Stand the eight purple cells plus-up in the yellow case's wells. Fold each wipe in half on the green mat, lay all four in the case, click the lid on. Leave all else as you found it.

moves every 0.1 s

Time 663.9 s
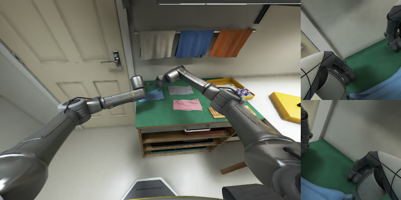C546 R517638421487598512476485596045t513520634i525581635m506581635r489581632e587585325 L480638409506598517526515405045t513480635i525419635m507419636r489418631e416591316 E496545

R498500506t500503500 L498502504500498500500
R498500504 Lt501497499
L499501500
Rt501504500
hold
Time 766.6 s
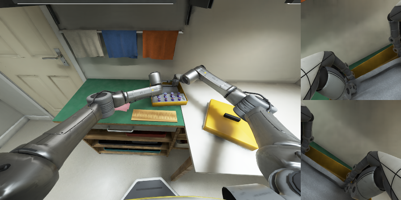C546 R551633420488597521496479598000t518548633i525561636m506558635r489552632e609584313 L514633418508597522507522403000t519449630i525436635m506441633r489442631e444586321 E496545

R499499497t500502499i499493498m500498499r500504500 L499499497499500499500t500490496i498515495m501502500
R499498497t499493501i499500499m500503500r500508500 L499498497t500492497i498513496m500501500
R499497497t498491502i500502500m500504500r500508500 L499497497t499500500i498508497m500500501r500498500
Rt499492502i500502500m500504500r500506500 L499497497t497512503i499500499m500495501r500493500
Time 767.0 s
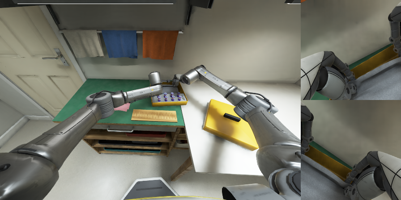C546 R551633420488597520496479598004t517541634i525561636m507561635r489560631e609584313 L514633417509597522508521403000t519451631i525437636m506440634r489440631e444586321 E496545

R499498497t499495501i500503500 Lt497514504i500499500r500494500
R499498497t500497500i500503500m500503500r500504500 L500498497t497515504i501496501m500494501r500495500
Rt499495500i500506500m500506500r500506500 Lt498510501i501494500m500494500r500494500
R499498498t499493500i500507500m500508500r500508500 Lt499506500i500494500m500494500r500494500
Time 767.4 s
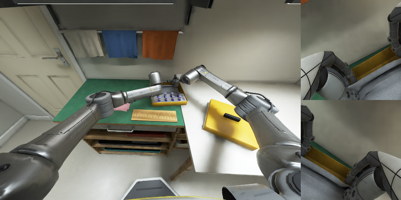C546 R551633419488597520496479598014t516535635i525566636m507566635r489567631e609584313 L514633417509597522508521403019t516467635i525432635m506432635r489432631e443586321 E496545

hold
R499495498i500503500 L499495498r500498500
R499490498 L499490498
R499483499 L499483498
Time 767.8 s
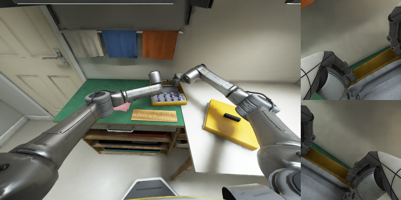C546 R551630419488597521496479598023t515531635i525570636m507570635r489571631e610583313 L514630417509597522508521403023t515469634i525429636m506429635r489429631e443585322 E496545

R499478499 L499478499
R499474499 L499475499
R499474499 L499475499e500485505
R499475497498500500500 L500475496499500500500
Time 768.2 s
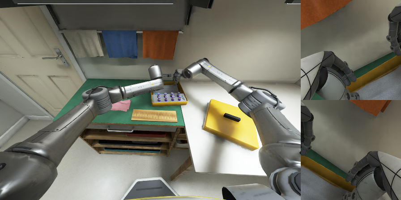C546 R551621419488597520496479598023t515531635i525570636m507570635r489571631e611579314 L514621417509597522508521403023t515469634i525429636m506429635r489429631e442581323 E496545

R499476494497500500500 L499476494497500500500
R500480491496500499500 L500480491495500500500
R500484490495500499500 L500484490495500500500
R499490492496500500500 L500490492496500500500
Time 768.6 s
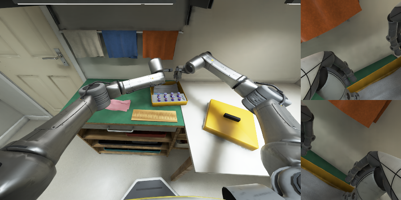C546 R551614416489598515496485599023t515531635i525570636m507570635r489571631e612574315 L514614413509598516508515401023t515469634i525429636m506429635r489429631e440576325 E496545

hold
R499498499499500500500
hold
hold
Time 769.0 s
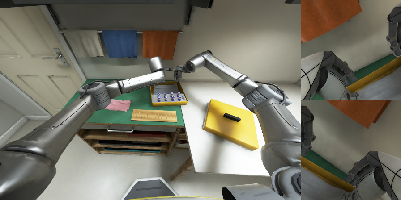C546 R551613415489599513496486599023t515531635i525570636m507570635r489571631e612573315 L514613413509599514508514401023t515469634i525429636m506429635r489429631e441576325 E496545

B500503499
R499498498 B501510498
B502519496
B502529495
